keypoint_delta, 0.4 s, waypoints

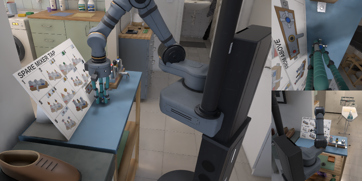R -155 547 865, 0 100 0, 80 0 60, 29. Base. Camera 563, 1 50 87, 100 -2 0

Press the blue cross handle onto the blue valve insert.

R508410547503500502496500496
